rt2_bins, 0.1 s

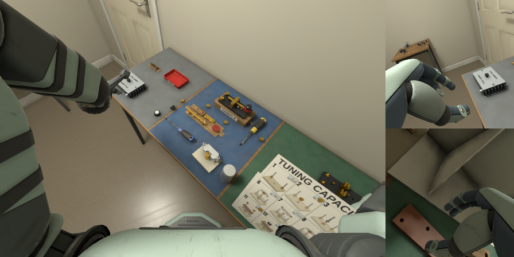R 181 -559 63, 0 -1 -100, -51 86 -1, 52, tips 13 7 105, 19 72 105, 5 72 106, -8 34 55. L 540 262 330, 53 -19 -83, -56 -81 -18, 18, tips 13 -18 105, 13 -61 106, 6 -37 62, -9 -34 55. Base. Head 0 58. Camera 122 -3 747, 53 0 -85, 0 -100 0

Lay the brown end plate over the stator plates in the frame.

0 128 128 124 128 128 128 91 128 128 128 128 128 128 128 128 128 128 128 128 128 128 128 128 128 128 198 128 128 128 128 128 128 128 128 128 128 128 128 128 128 128 128 128
